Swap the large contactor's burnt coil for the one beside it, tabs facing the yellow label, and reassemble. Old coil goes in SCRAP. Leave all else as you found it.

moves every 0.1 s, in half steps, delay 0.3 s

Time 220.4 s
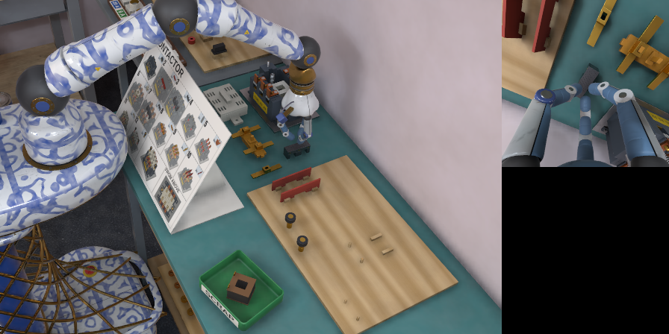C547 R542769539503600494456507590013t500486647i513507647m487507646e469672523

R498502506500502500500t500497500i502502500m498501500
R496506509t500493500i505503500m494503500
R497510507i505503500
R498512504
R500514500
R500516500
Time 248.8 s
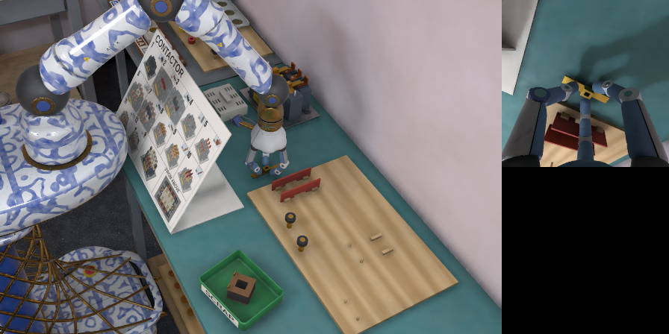C547 R522780520500600500587500550021t500481646i517509647m484509646e463662521

Rt500504500i499500499
Rt500504500
Rt500499500i497499499m502499499
Rt500503498i491495496m508495496
Rt500506496i486492493m513492493
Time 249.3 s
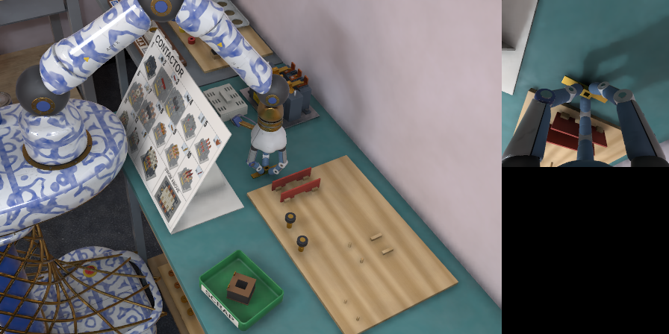C547 R522780520500600500587500550014t500488646i514508647m486508647e463662521

Rt500510495i485492491m515492491
R501498498i485493492m515494492
R498484499502502494500
R497468501504504491500t500508496
R498446514503502493500
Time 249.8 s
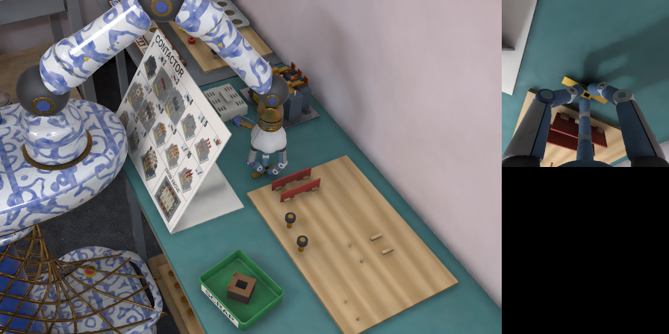C547 R522780520500600500587500550010t500489645i512506646m487506646e463662521

R504430532
R509428562
R513434588
R518440607
R519444616
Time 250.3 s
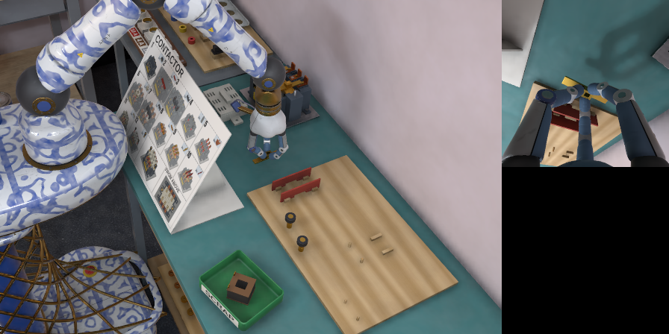C547 R523766527505600502587495549010t500489645i512506646m487506646e455654523

R518448622
R519454625
R518462627e504532558
R518470627
R516486617501500498500i485494492m515495492
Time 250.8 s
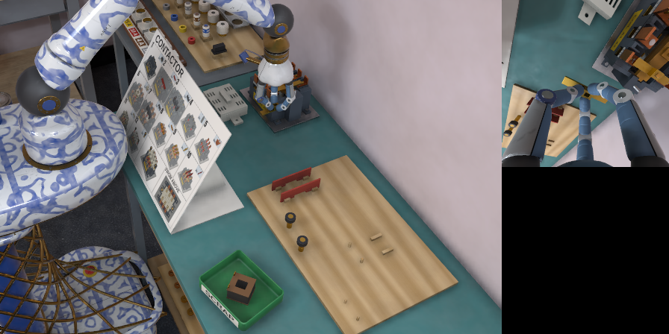C547 R527751557504600502587496549010t500489645i512506646m487506646e453656536

R516504598
R511522563
R506532528
R501522507
hold
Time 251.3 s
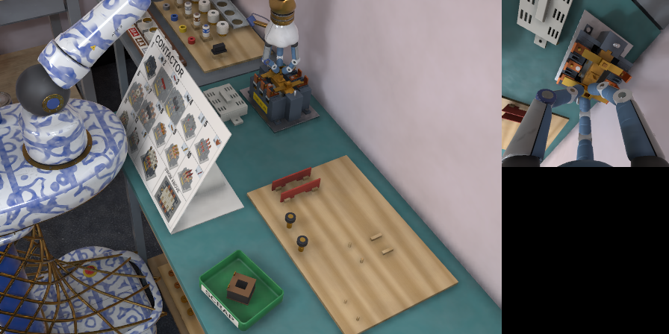C547 R531749585504600501587496548010t500489645i512506646m487507646e457669549

R500500500
hold
hold
R502500501503498503500
R502502501504496506500
R502504501
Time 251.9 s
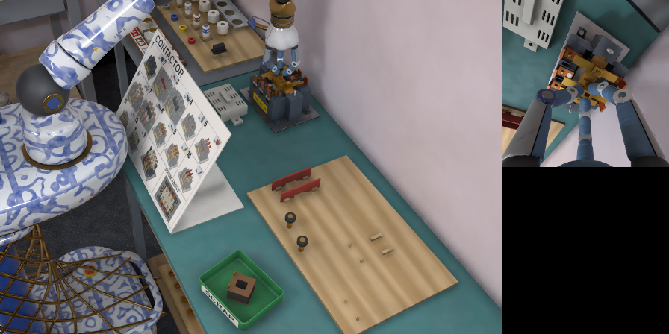C547 R531752586504600502587495548010t500489645i512506646m487507646e457671550

R500506500499498502500
R499506502i484495492m516496492
R500506500
R500506500
R500508500
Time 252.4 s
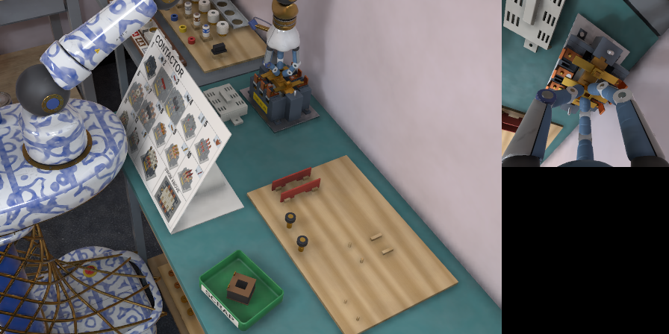C547 R531754586501600503586497550010t500489645i512506646m488507646e459673549

R500510500
R500508500
R500508500
R500510500
R499508502
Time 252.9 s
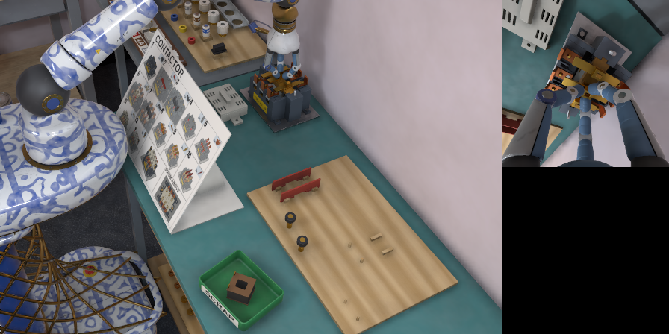C547 R531756586501600503586497550010t500489645i512506646m488507646e460674549

R499506502
hold
R500502500
hold
hold
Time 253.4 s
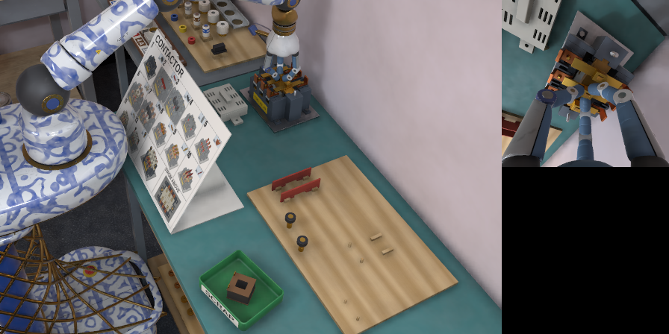C547 R531758586501600503586497550010t500489645i512507646m487507646e460674549

Rt500503498i492497496m508498496
R500502500t500499500i499500500m501500500
Ri501500500m499500500
Rt500498500i501501500m499501500
Rt500498500i502501499m499501499
Rt500497501i502502500m498502500
Rt500492501i505504500m496503500
Rt500490502i506504500m495504500
